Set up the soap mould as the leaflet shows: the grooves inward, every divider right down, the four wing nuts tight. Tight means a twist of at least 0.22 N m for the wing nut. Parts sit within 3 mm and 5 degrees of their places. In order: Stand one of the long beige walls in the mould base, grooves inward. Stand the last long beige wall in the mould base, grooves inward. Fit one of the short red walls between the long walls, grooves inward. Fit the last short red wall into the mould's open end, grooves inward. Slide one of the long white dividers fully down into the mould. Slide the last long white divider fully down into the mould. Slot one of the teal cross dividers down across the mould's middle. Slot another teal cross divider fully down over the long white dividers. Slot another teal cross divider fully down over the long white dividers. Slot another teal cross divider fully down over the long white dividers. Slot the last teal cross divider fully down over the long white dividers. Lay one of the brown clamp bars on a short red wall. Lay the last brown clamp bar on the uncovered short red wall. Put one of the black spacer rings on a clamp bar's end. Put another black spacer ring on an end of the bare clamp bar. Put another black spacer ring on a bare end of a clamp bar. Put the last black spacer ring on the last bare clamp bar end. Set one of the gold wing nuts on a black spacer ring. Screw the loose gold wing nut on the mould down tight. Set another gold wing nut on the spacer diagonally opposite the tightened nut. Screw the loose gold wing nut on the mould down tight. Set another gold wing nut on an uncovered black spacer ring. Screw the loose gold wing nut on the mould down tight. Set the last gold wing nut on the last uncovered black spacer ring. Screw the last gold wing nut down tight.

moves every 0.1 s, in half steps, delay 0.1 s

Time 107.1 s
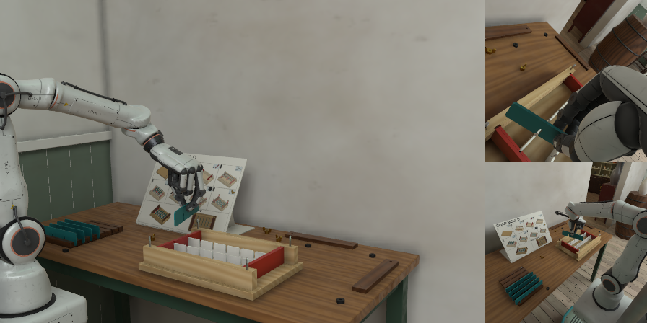C509 R459594633504600499594496467000t521557676i533576678m509576677r486560579l469560572e351509568

R581488433498530496500
R575504439498528496500
R565524447498524496500
R546548463495518497500
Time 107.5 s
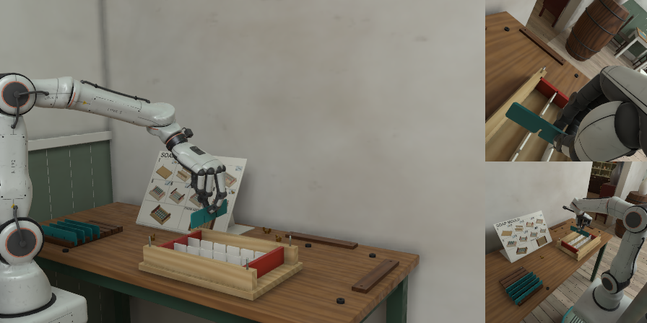C509 R476594620505600498585495447000t521557676i533576678m509576677r486560579l469560572e359509575

R526562479497510498500
R509556494
R501544498
R498522499
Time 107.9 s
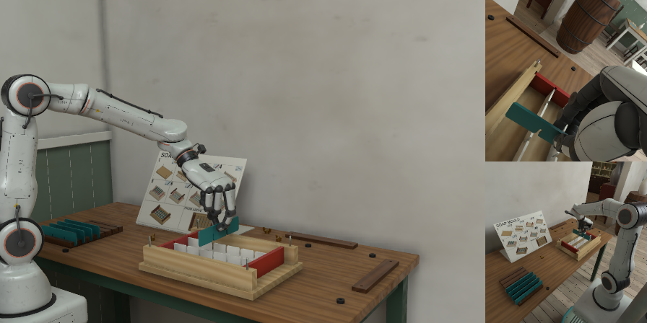C509 R481605616505600497581494442000t521557676i533576678m509576677r486560579l469560572e366510579

R498508499
hold
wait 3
R497500501
hold
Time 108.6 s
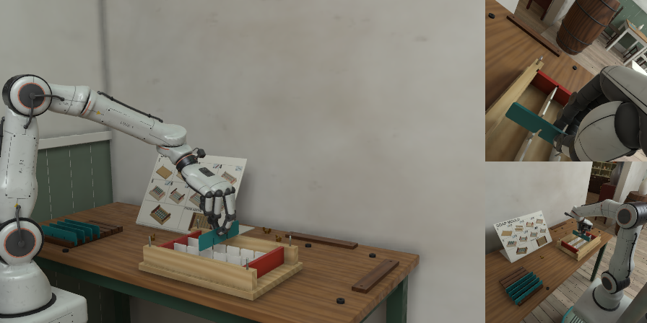C509 R481607616506600496581493442000t521557676i533576678m509576677r486560579l469560572e367510579

hold
hold
R500500500
R500504500500502500500
R498508499
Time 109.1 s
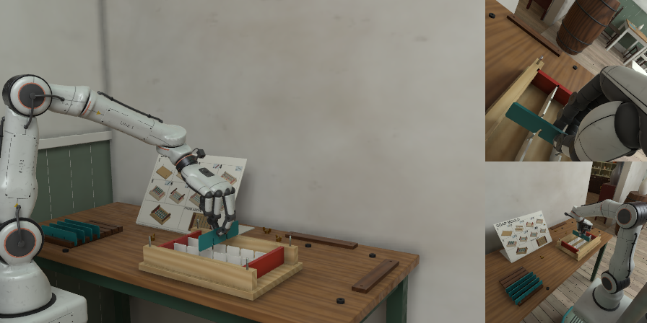C509 R481608616506600496581493442000t521557676i533576678m509576677r486560579l469560572e367510580

R498508499
R501508498
R501508498
R498508499
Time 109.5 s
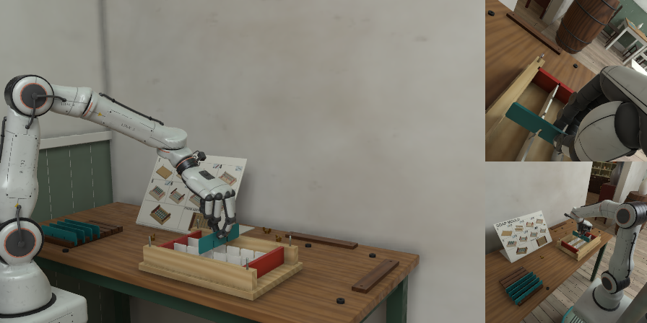C509 R481610616506600496581493442000t521557676i533576678m509576677r486560579l469560572e368510580

R498506499
R498508499
R498508499
R500506500
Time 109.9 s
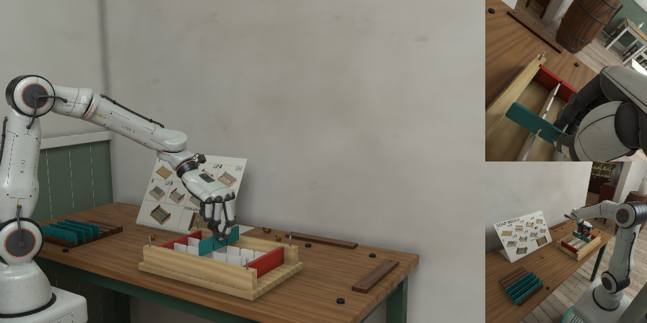C509 R481612616506600496581493442000t521557676i533576678m509576677r486560579l469560572e368511581

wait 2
R498498499
hold
R498504499
R498512499
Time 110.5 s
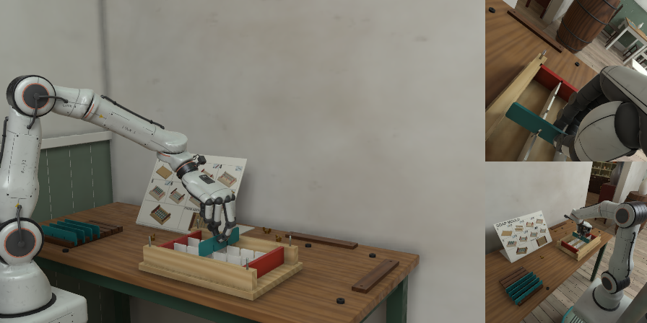C509 R481613616506600496581493442000t521557676i533576678m509576677r486560579l469560572e369511581

R498518499
R498520499
R498522499
R498522499
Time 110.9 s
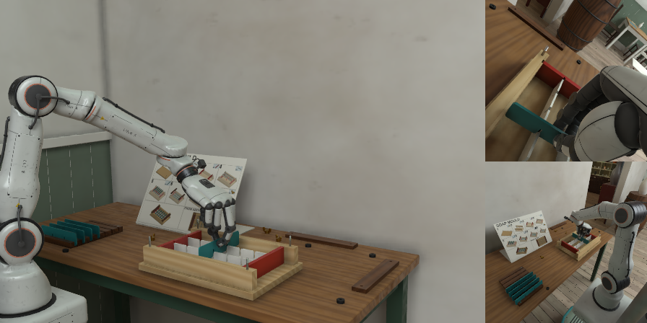C509 R481617616506600496581493442000t521557676i533576678m509576677r486560579l469560572e370511582

R498518499
R500516500
R500516500
R499514497
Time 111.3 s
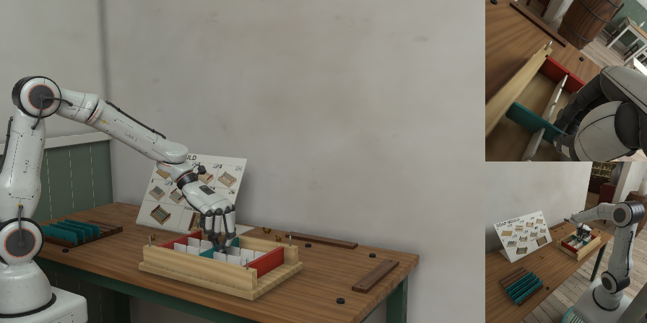C509 R481621616506600496581493442000t521557676i533576678m509576677r486560579l469560572e372511583

R499508497
R498502499499500497500
hold
R498500499500500500500
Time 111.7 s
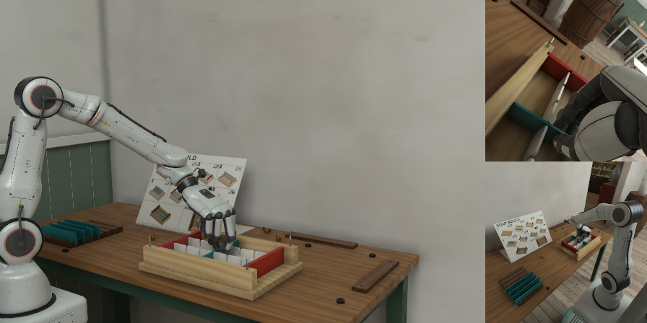C509 R481623616506600496581493442000t521557676i533576678m509576677r486560579l469560572e372512583

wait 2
Rt501515495i499492497m499493496
Rt499500500i500499500m500499500
Rt500499500i500501500m500501500
Rt500499500i499502500m500502500
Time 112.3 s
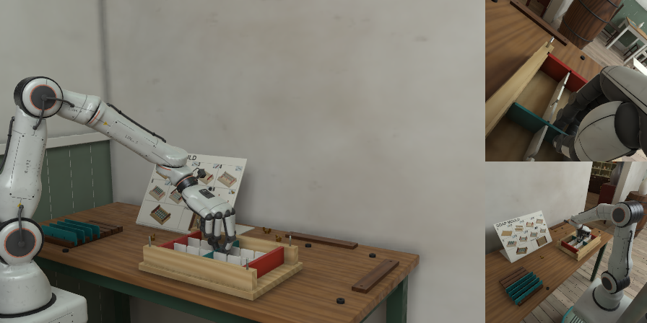C509 R481623616506600496581493442000t521556676i534576678m508577677r486560579l469560572e372512583

Rt500499500i500502500m500502500
Rt500498500i500503500m500503500
Rt500496500i500504500m500504500
Rr500499501l500499501
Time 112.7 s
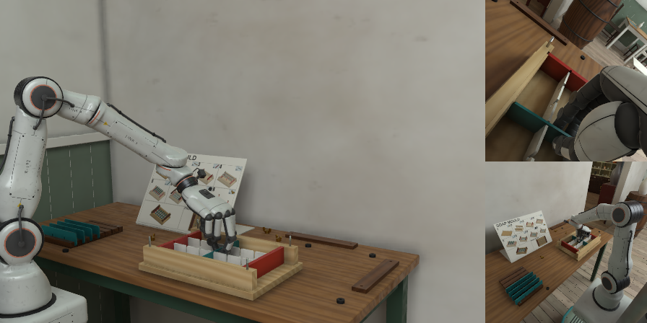C509 R481623615506600496581493442005t521553676i533579678m508580677r486560579l469560572e372512583

R500498500i500503500r500500505l501497504
Rm500501500r500498505l501496506
R500486500r500498510l500499506
R498464499t500499500l500499504
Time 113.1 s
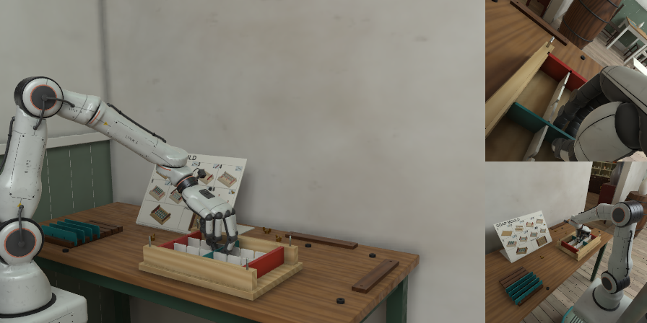C509 R481623616506600496581493442011t521550676i533583678m508583677r486559584l469557576e372512583

R492440505500498500500r500499506
R479426515500492500500r500500503l501500502
R457434529500484500500r500500503l501500502
R434462548499476502500l501500502
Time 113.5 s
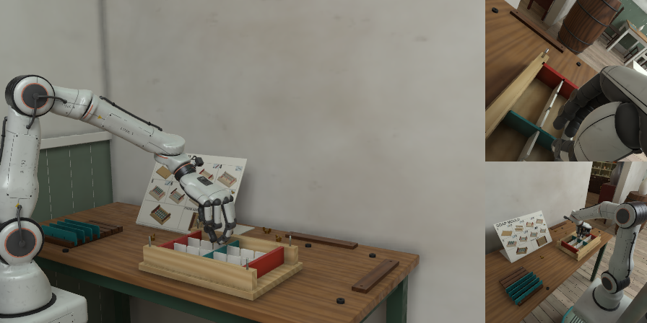C509 R479612617507600496582492444012t521550676i533583678m508583677r486557592l469556581e366510580

R419488559501472503500l500500503
R414502563501470503500l500500502
R414506563501468503500
R411508564501468506500
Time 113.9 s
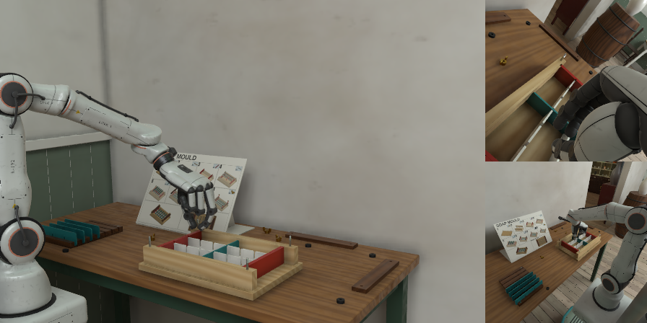C509 R463607629507600497592492461012t521550676i533583678m508583677r486557594l469556584e356509573

R412508562501468506500
R414508563502468504500
R414508563502468504500
R414508563501468506500
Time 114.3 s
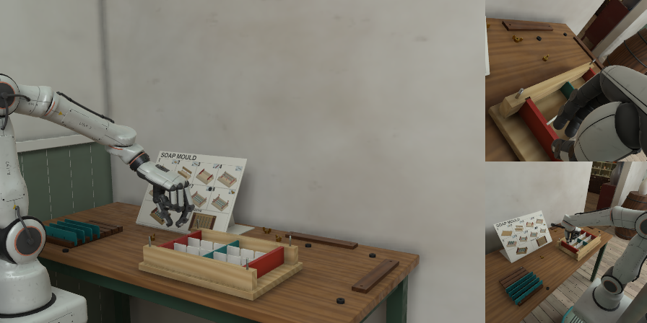C509 R444608643507600498598493484012t521550676i533583678m508583677r486557594l469556584e351509566

R414510563501468506500
R414510563501468506500
R414508563501468506500
R414508563501468506500
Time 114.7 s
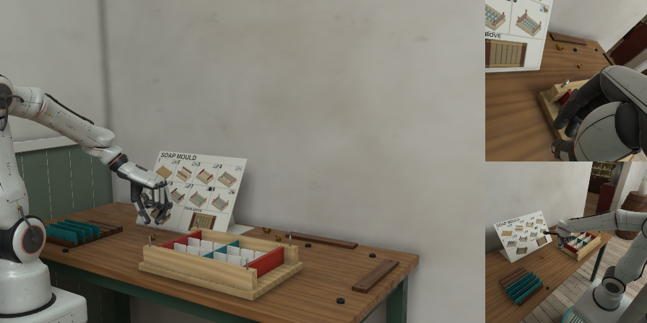C509 R425610657506600499600494508012t521550676i533583678m508583677r486557594l469556584e351510561

R414508563501468506500
R414508563501468506500
R414508563501468506500
R414508563501468506500
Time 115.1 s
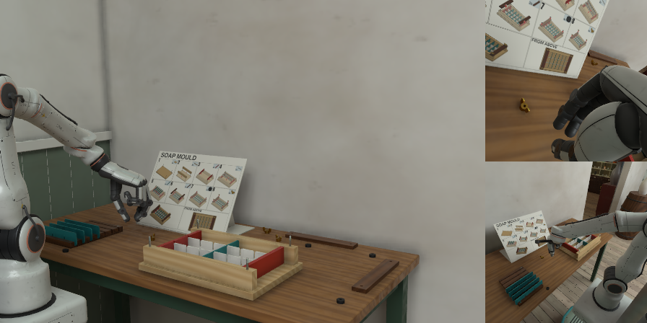C509 R404612672505600500594495534012t521550676i533583678m508583677r486557594l469556584e354510563

R413508565501468506500
R414508563501468506500
R416506564501468506500
R417508563501468506500
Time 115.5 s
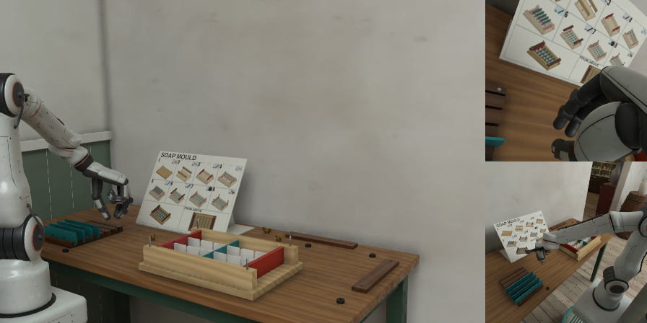C509 R387613684504600500585497553012t521550676i533583678m508583677r486557594l469556584e355509568

R416508564502468504500
R414508563501468503500
R419506559500470504500
R429506552501474506500
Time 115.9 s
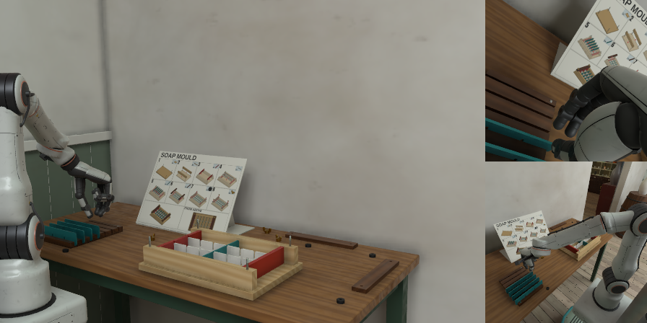C509 R368615698503600500570498571012t521550676i533583678m508583677r486557594l469556584e355509577

R446510539502480504500
R469520523503488502500
R486520510502494504500
R496510502501498503500
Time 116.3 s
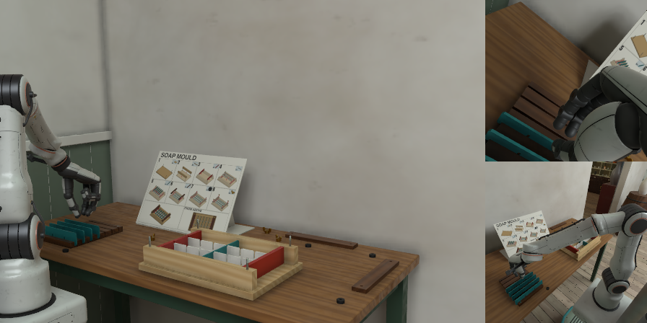C509 R356618707502600499559499581012t521550676i533583678m508583677r486557594l469556584e353510585

hold
hold
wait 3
R504498498
hold
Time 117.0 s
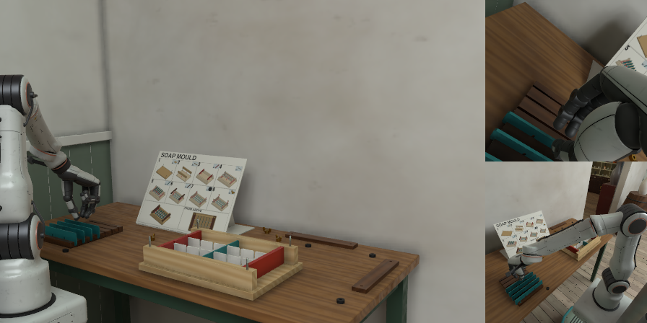C509 R355619708501600500558500581012t521550676i533583678m508583677r486557594l469556584e353510585

hold
hold
R501510498
R502520497
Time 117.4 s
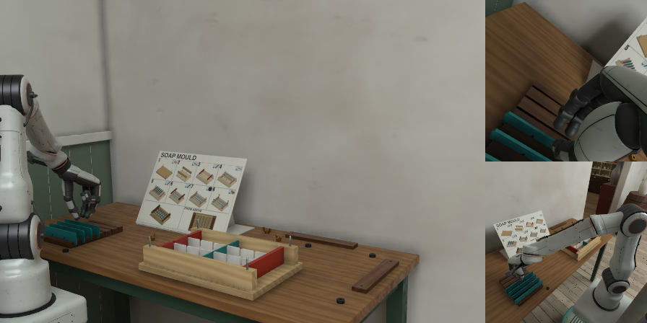C509 R356619708501600500558500581012t521550676i533583678m508583677r486557594l469556584e353510585

R502524497
R501524498
R501522498
R499518497
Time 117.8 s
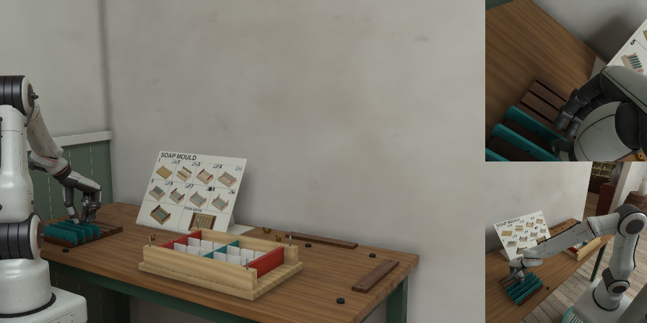C509 R356625707501600499558500581012t521550676i533583678m508583677r486557594l469556584e353511588

R499510497
hold
hold
R502498497t500501500i500498500m501498500
Rt500503500i500495500m501496500
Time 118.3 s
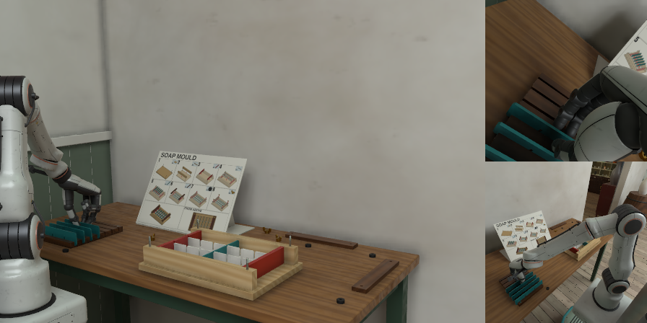C509 R355627707501600500558500581012t521550676i533583678m508583677r486557594l469556584e353511589

hold
Rt500503500i500495500m500496500
Rt500503500i500495500m500496500
Ri500495500m500495500
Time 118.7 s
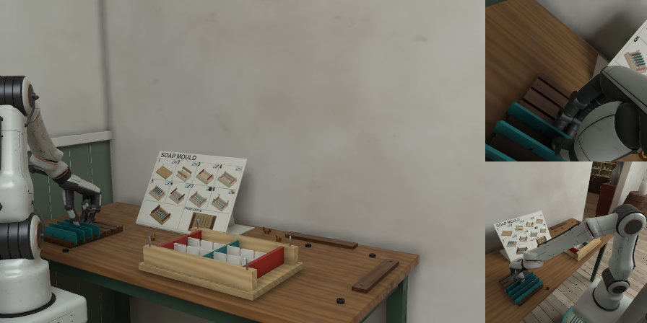C509 R356627707501600500558500581005t521553676i533578678m509579678r486557594l469556584e353511589

Rt500499500i500499499m499500500
Rt502511496i499495497m499496497r500500498l501500499
Rt503524491i497490495m499491495r500500496l501501496
Rt504532487i496485494m499486493r500500496
